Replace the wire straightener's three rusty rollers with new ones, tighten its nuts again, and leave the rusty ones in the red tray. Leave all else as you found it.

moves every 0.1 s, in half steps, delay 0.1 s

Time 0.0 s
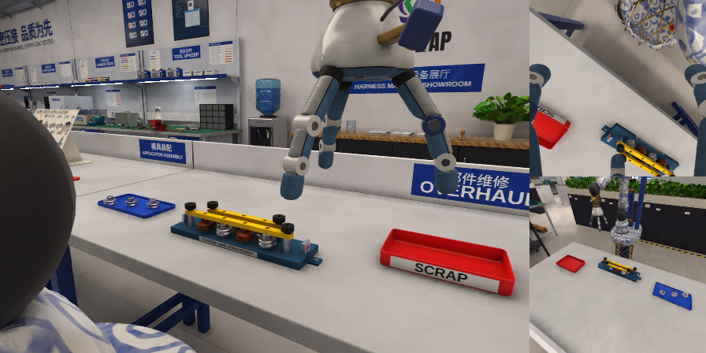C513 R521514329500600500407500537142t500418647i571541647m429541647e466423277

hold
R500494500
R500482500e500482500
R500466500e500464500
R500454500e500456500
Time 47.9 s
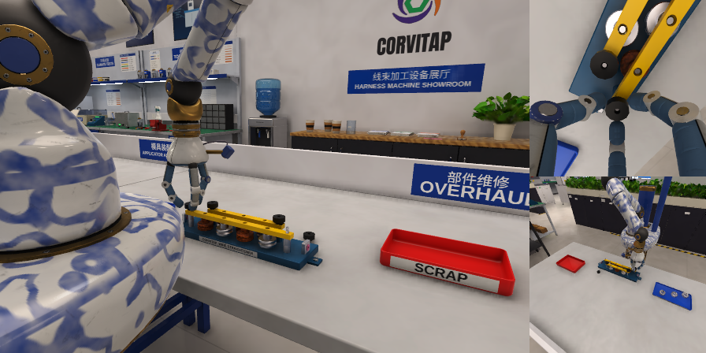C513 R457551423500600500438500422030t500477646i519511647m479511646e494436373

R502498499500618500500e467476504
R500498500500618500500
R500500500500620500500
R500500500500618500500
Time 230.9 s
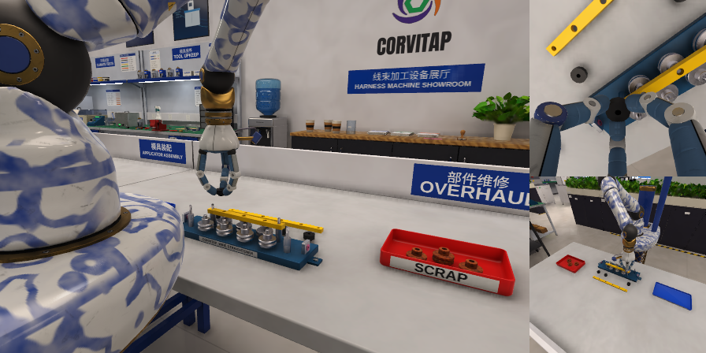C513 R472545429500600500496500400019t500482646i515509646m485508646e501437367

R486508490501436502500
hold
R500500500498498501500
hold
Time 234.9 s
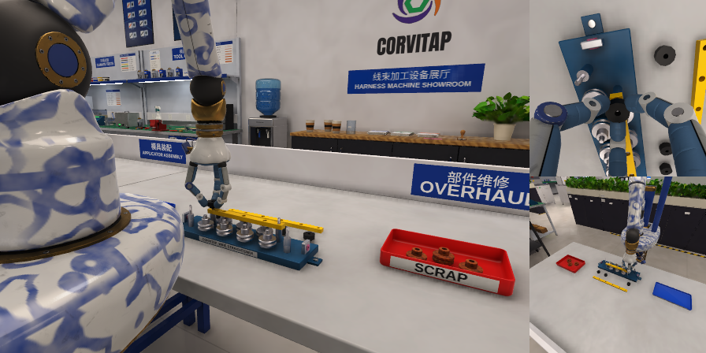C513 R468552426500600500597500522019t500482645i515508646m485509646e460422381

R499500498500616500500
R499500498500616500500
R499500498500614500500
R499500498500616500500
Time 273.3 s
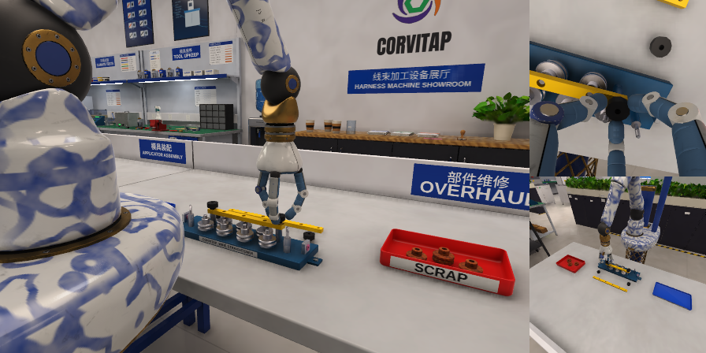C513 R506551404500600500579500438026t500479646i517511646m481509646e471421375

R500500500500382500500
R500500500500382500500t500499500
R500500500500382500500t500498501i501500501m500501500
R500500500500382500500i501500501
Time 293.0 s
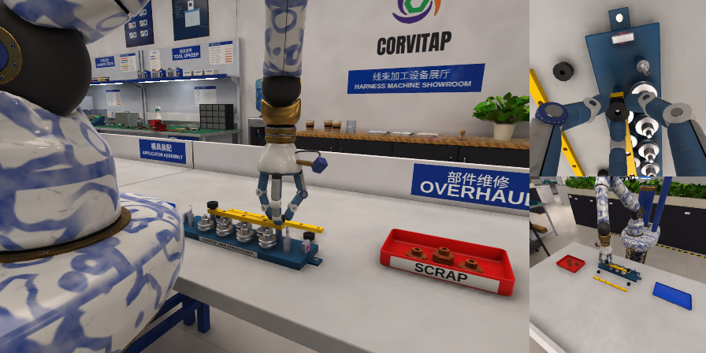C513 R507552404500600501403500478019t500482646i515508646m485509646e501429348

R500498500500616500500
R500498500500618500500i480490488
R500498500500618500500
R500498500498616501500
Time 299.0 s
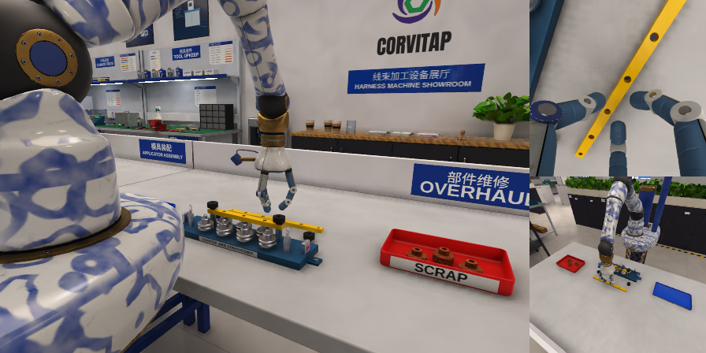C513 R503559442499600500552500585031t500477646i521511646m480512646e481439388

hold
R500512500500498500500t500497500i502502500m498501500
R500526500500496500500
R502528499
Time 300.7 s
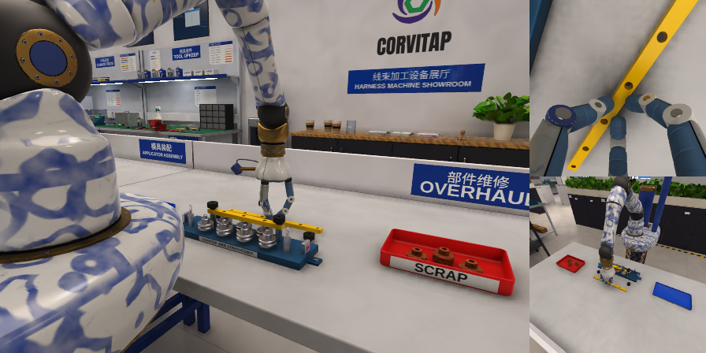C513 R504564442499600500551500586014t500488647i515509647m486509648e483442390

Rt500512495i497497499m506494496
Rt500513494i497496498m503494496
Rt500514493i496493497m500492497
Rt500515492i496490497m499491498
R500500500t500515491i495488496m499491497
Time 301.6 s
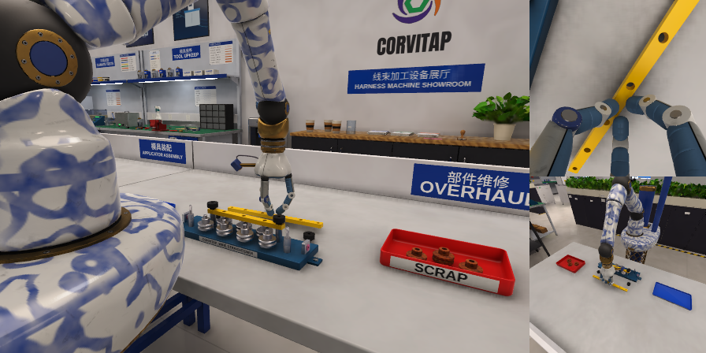C513 R503561442499600500551500586011t500493646i513511648m488511646e482441389

R495426489
R486430478
R472444452500502500500
R458462427
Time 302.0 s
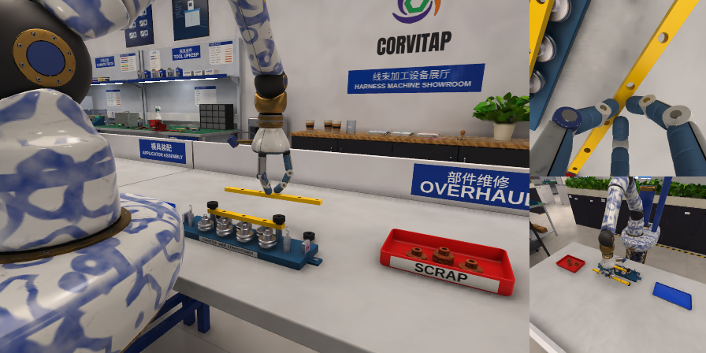C513 R501546438500600501551500586011t500493646i513511648m488511646e479431382

R445478410
R440492403
R444502408
R452508421
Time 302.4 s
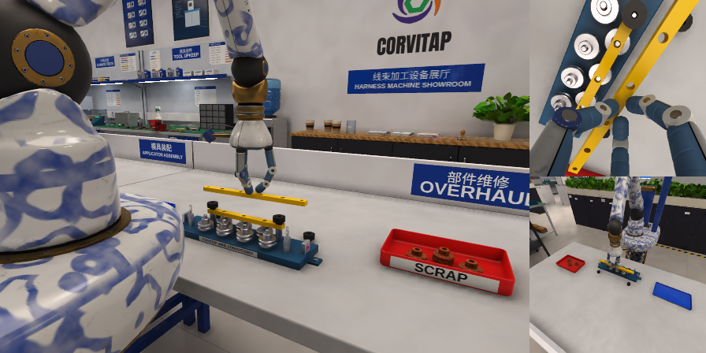C513 R490542419500600501551499586011t500493646i513511648m488511646e471419370

R466514443
R479518464498502501500
R489512483
hold
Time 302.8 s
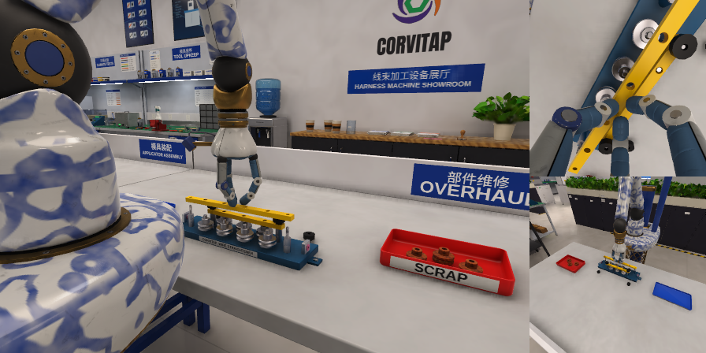C513 R484545408500600501552499585011t500493646i513511648m488511646e467415365

hold
hold
R502504496501500502500
R504508495502498503500
R503510498502498503500
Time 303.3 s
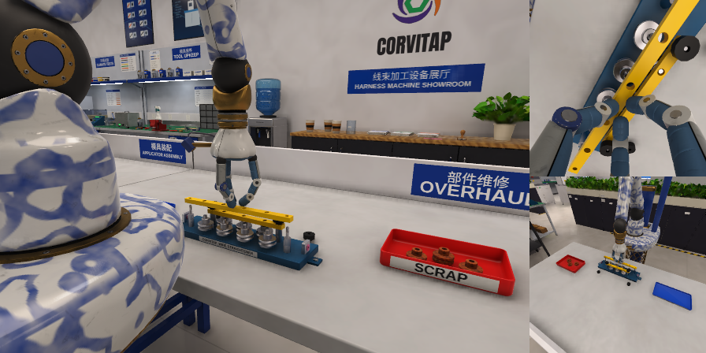C513 R483546408499600501552500585011t500493646i513511648m488511646e468415366

R500510500
R498510501
R500510500
hold
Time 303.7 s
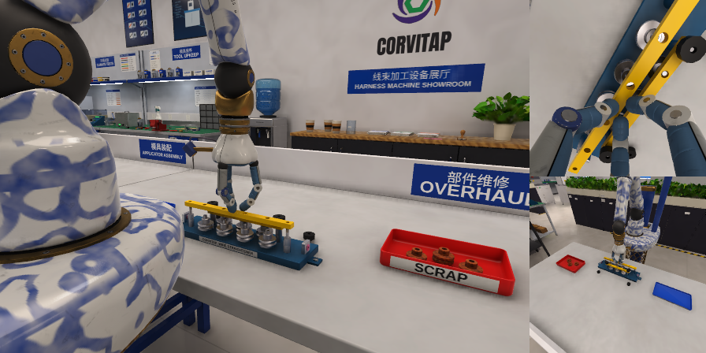C513 R484548407498600502551500586011t500493646i513511648m488511646e470416366

hold
hold
R500506500
R500512500
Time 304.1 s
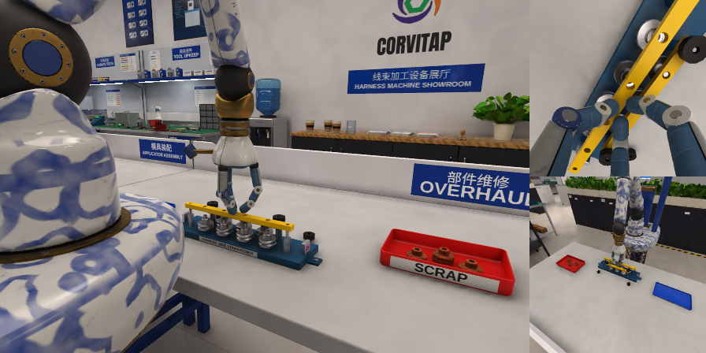C513 R484549407498600502551499586011t500493646i513511648m488511646e470417367

R500514500499500498500
R499514498
R500512500499500498500
R500510500499500498500
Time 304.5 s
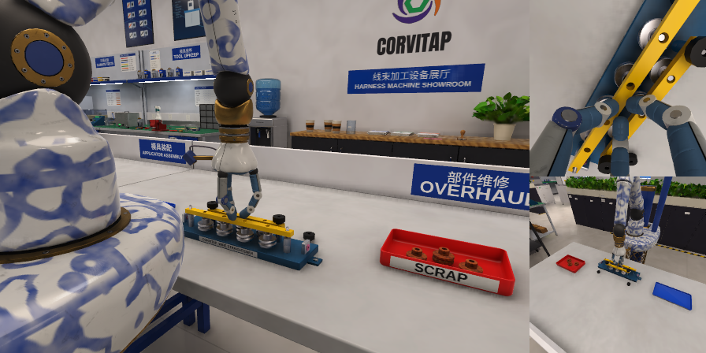C513 R484552407499600501551500586012t500493646i513511648m487511646e471418370

Rt500505497m499494501
R500500500499500498500t500507496m500491501
Rm500490500
R499502498t500508495i497492497m501490499
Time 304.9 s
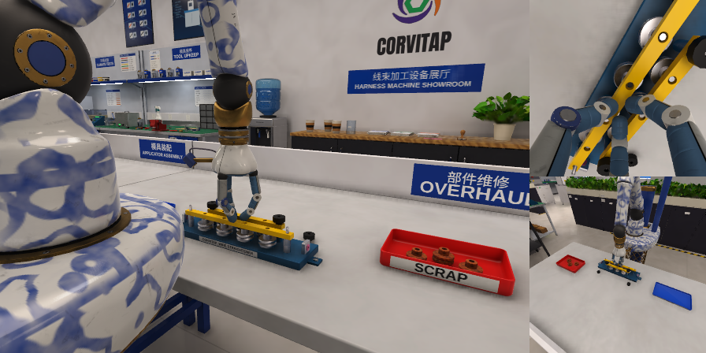C513 R484553408500600501551500586011t500491647i513510647m487510648e471419371

Rt500506496i498495498m502495499
R499502498500498500500t500502499i499498500m500498500
R499502498498496501500t500500501i501500500m499501499
R499502498498500501500t500499500i502501500
Rt500497500i503501500m498501500
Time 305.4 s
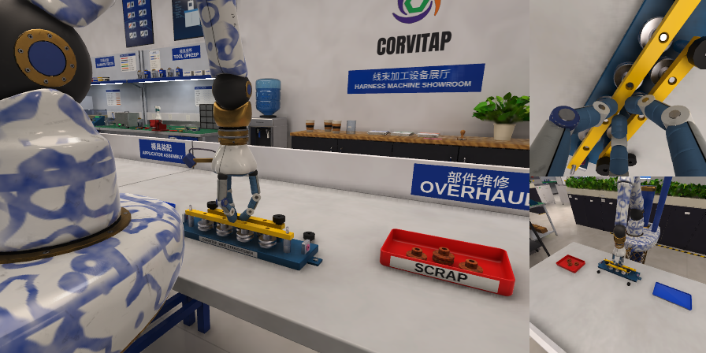C513 R484553408500600500550500587011t500491646i513510647m487510648e470419371

Rt500496500i503501500m497501500
R499498498500498500500t500490501i506502500m494502500
R499486498t500482501i510504499m488505499
R500472500500496500500t500484500m490504499
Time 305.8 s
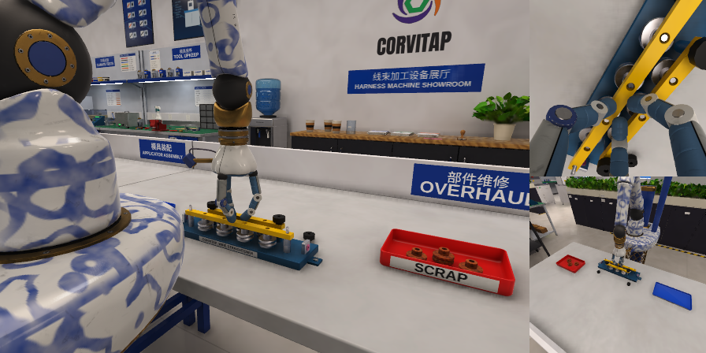C513 R484553407500600500550500586018t500488646i516512647m485511647e470419371

R497464507501466502500t500491500i506502500m495501500
R495464515500430500500t500498500i501500500m500499500
R492472531500406500500t500501500i499498500
R485480550500394500500
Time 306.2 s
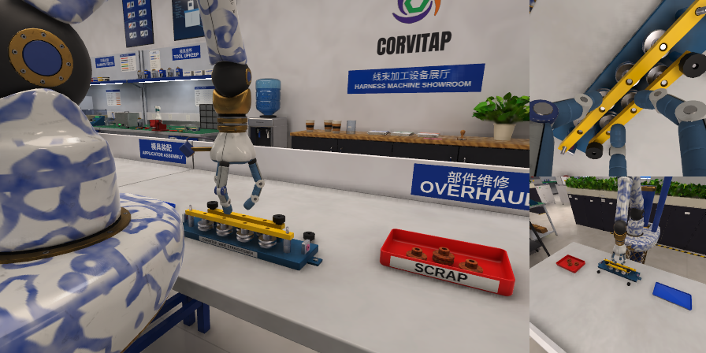C513 R483546409500600500526500597039t500473647i524514647m476514647e470416366

R478488566500390500500
R473494577500388500500
R470498583500390500500
R470504583500390500500
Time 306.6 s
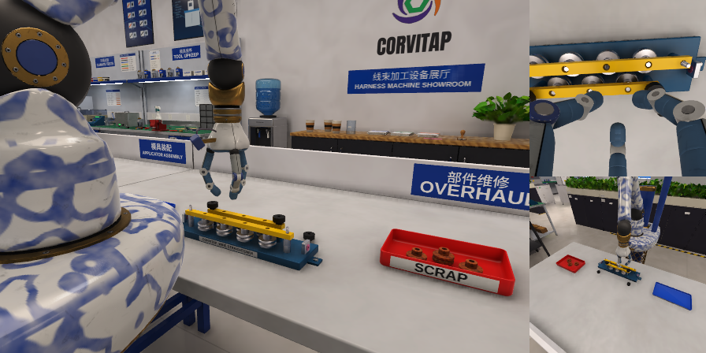C513 R478543422500600500447500585036t500474646i523513646m477513647e474419369

R471514578503388501500
R476524570503394501500
R482540557502422499500
R484556546502454499500
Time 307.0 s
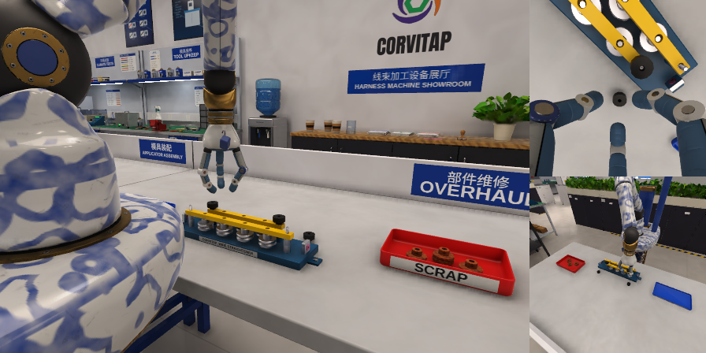C513 R472546439499600500402499520036t500474646i523513646m477513647e481429378

R489558528502480499500
R496550512
R498530501
hold
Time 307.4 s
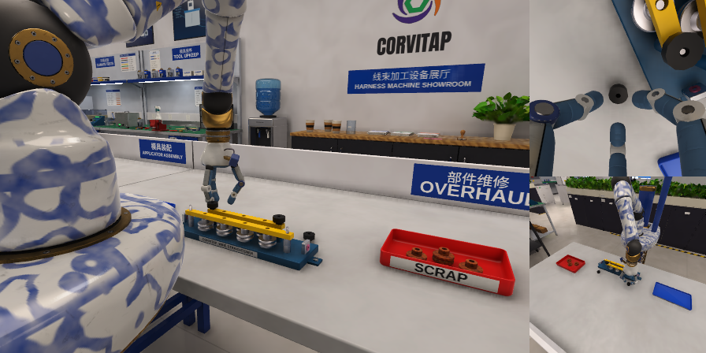C513 R470557446500600500400500497036t500474646i523513646m477513647e482439388

hold
R500498500
R500502500
R500514500
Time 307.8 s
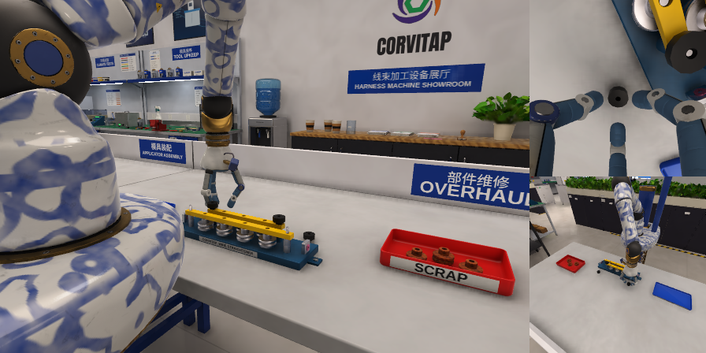C513 R470559446500600501400500498036t500474646i523513646m477513647e482439388

R500528500
R500530500
R499524498
R501514497
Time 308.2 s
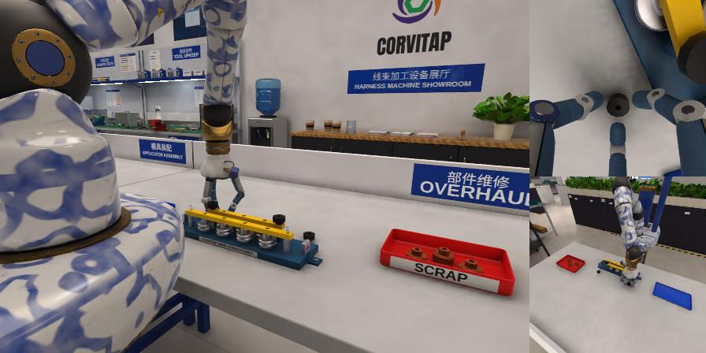C513 R470564446500600500400500498036t500474646i523513646m477513647e483442390

hold
R500500500
hold
Rt500502500i498499500m502499500
R500498500500498500500t500505500i496498500m504497500
R500498500500496500500
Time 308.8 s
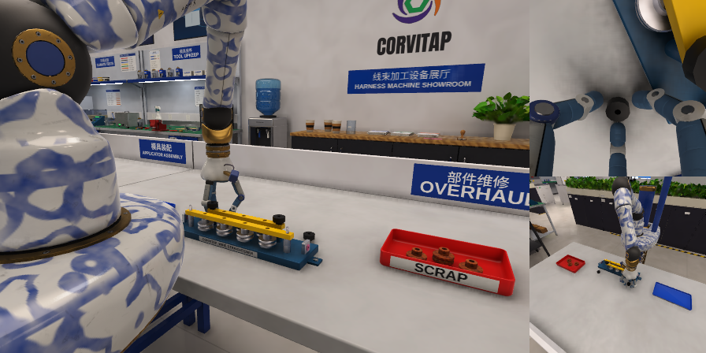C513 R470565446500600501400500498035t500474646i522512646m478513647e483443391

Rt500505500i496498500m504497500
R500500500501502502500t500505500i496498500m505498500
Ri496498500m505498500
R500500500500498500500t500505500i496498500m505498500
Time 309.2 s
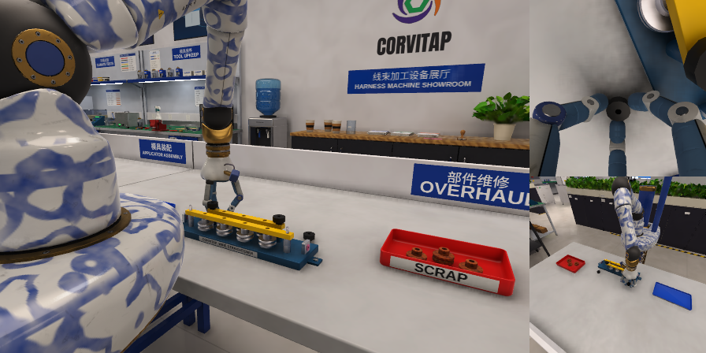C513 R470565446500600501400500497024t500481646i518510646m482510647e483443391

Rt500503499i496498498m504497498
R500498500500502500500t500508496i488493494m511493494
R502488499t500514492i481489488m518489488e506496494
R501474497500494500500t500515492i480488488m520489488
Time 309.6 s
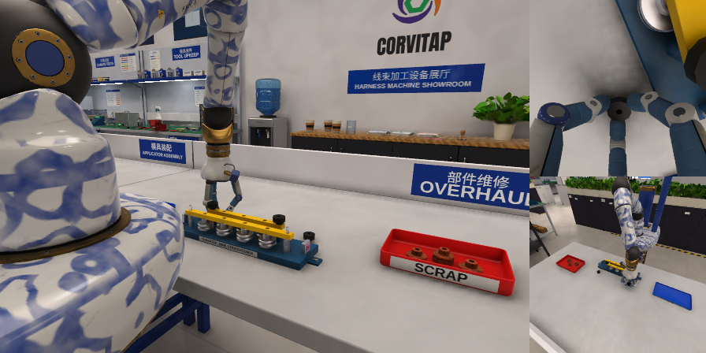C513 R470565446499600501400500497020t500483647i517510647m484509647e483443391

R498454497500454500500
R494440494500412500500m519491489
R488432481500394500500
R481432467499388498500
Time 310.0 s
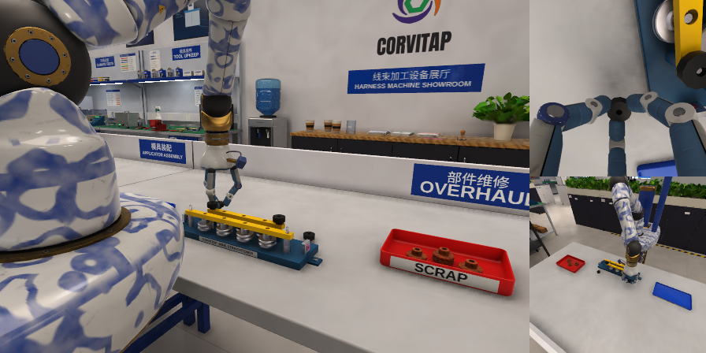C513 R469556445499600501406500465018t500484646i516509646m485508646e486439385

R469450448499386498500
R460472438498386501500
R460490433498388501500e524492463
R462500437498386501500
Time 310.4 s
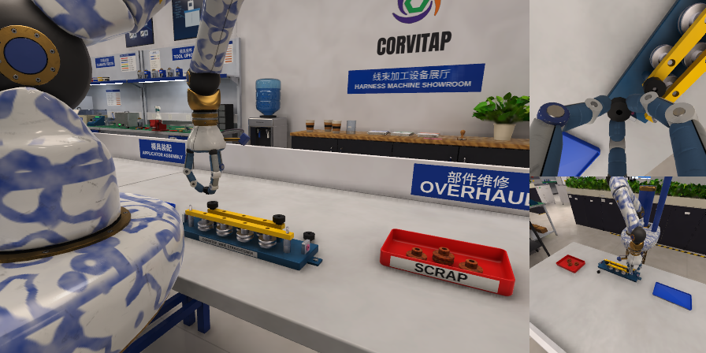C513 R464545435500600501464501407018t500484646i516509646m485508646e489433375

R470508453500388500500
R480512468500396500500
R489510483498434501500
hold
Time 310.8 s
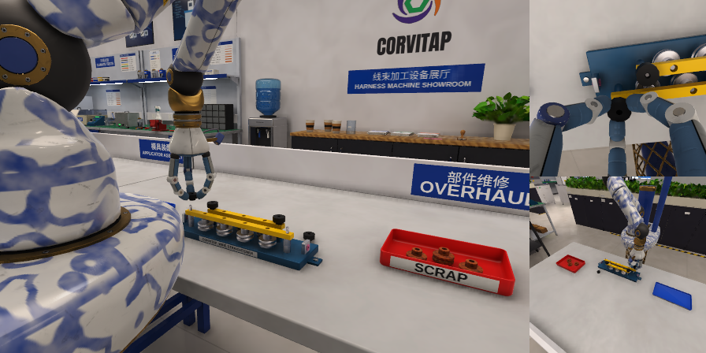C513 R457546424500600501544501410018t500484646i516509646m485508646e495434371

hold
hold
R498502501500500500500
R498506501m519492489
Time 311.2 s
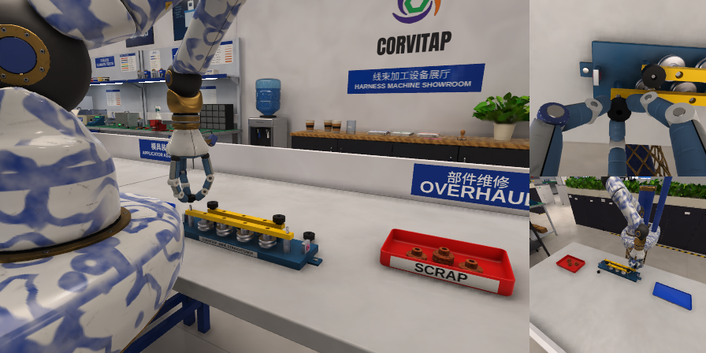C513 R457547424500600501553501415018t500484646i516509646m485508646e496435371

R498510501
R500512500
R500514500
R500516500
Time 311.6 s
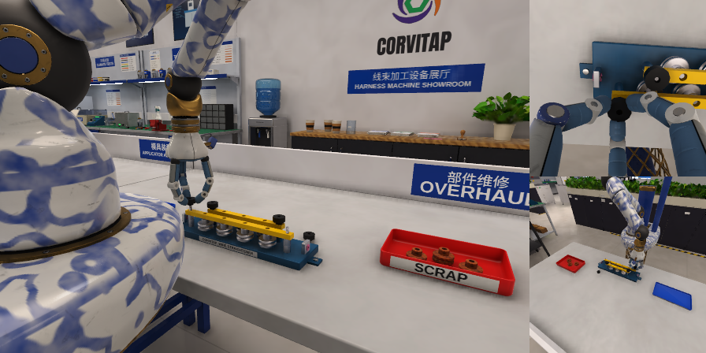C513 R456549424500600501554501416018t500484646i516509646m485508646e496436372

R500510500
hold
hold
R500502500500548500500
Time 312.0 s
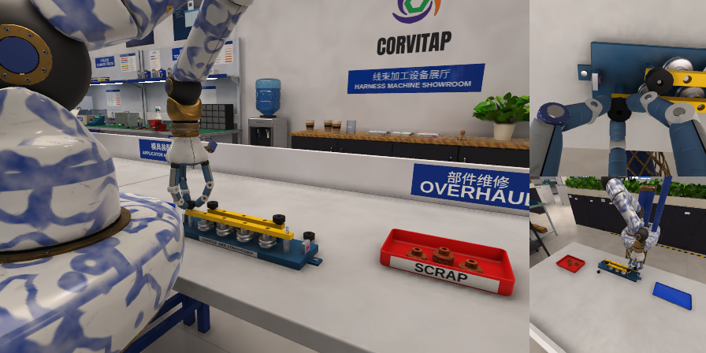C513 R456551424500600501553501415018t500484646i516509646m485508646e496437373

R500502500500596500500
R500502500500616500500
R500502500500618500500
R499502498500618500500e467478507
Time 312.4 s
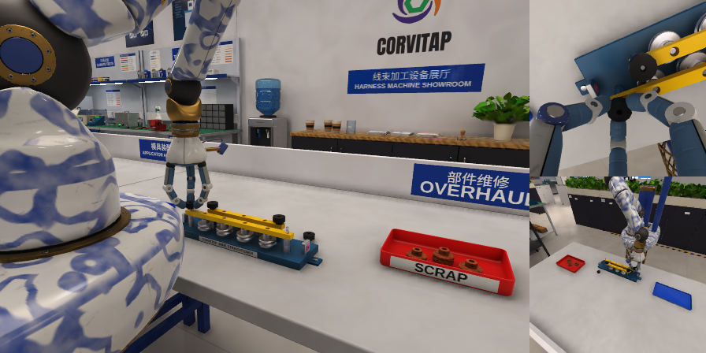C513 R456551424500600501500501400018t500484646i517508646m486509645e490433374

R499502498498618501500
R499502498499618503500
R499502498500618500500
R499502498500618500500i479491488m517492491
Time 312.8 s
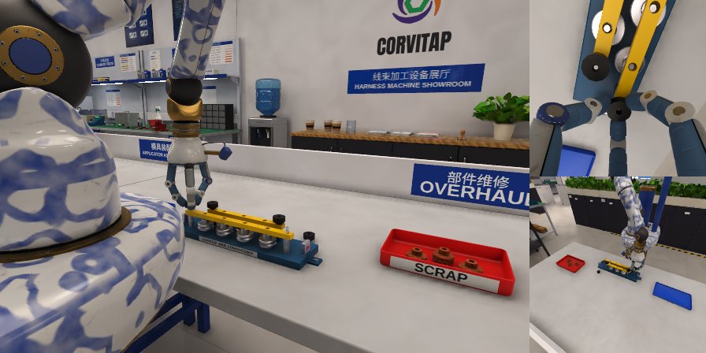C513 R456551424500600501423500436018t500483646i517508646m486508645e483428375

R499502498500616500500
R496502498498618501500
R496502498499618503500
R497500499501618502500
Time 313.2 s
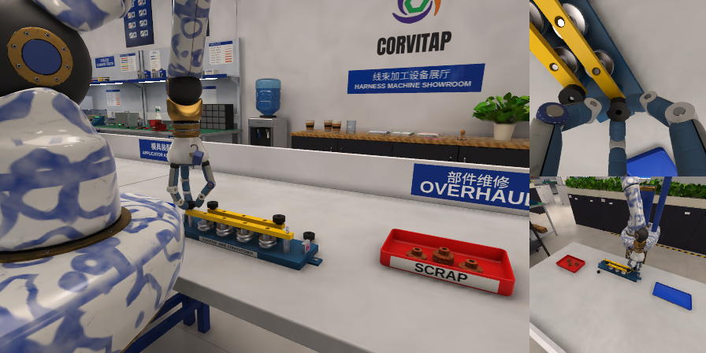C513 R457551424500600500401500517018t500483646i516508646m485508646e474424377

R496500500500618500500
R496502500500618500500
R496502500500618500500
R496500500500618500500
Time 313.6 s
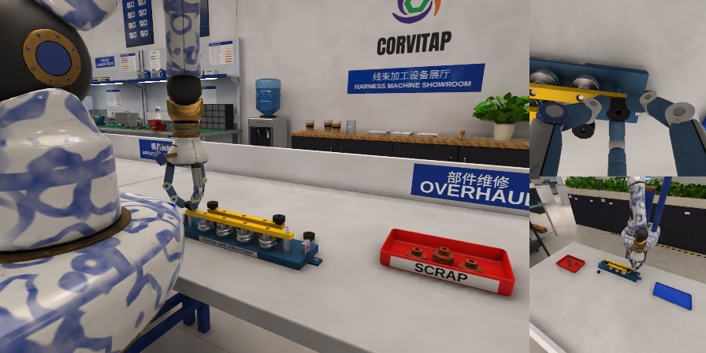C513 R457551423500600500450500586018t500483646i516508645m485508646e465421378

R497500502501618502500
R497502502501618502500
R497500502500618500500
R497500502500618500500
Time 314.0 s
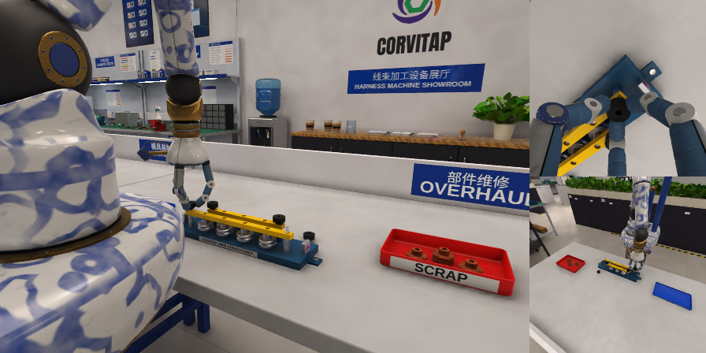C513 R456551423500600500534500594018t500483646i516509646m485508646e457420380

R498502504501620502500i481489489m520493490
R498500504501618502500
R498500504500618500500
R499502503500618500500
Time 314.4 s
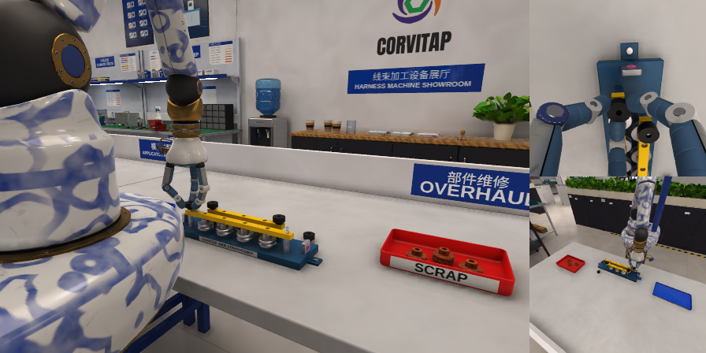C513 R456551423499600500594501535018t500483646i516509646m485508646e450420381

R499500503502618499500
R499500503500618500500e470504505
R499502503500618500500
R501502502500616500500
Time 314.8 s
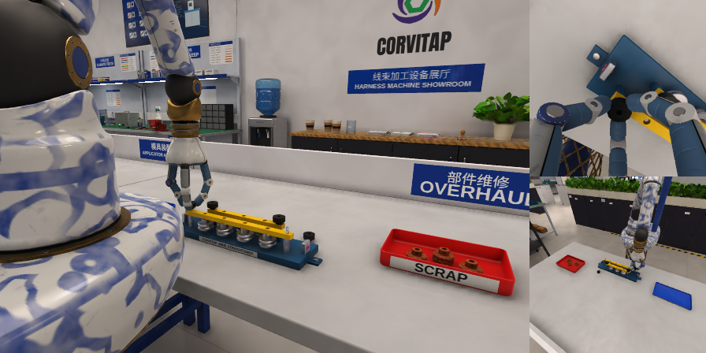C513 R456552423499600500587501450018t500484646i516509646m486509646e443420382

R500500500500616500500
R500500500500618500500
R500502500500608500500t501514493m518491490
R500500500500568500500
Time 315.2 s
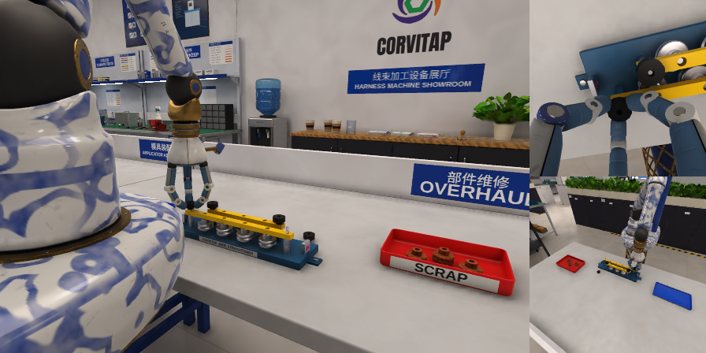C513 R456552424499600500517500401018t500484646i517509646m486509646e435422383

R500500500500524500500
R499502498500504500500
hold
R502500499t501510495i484493492m513493493
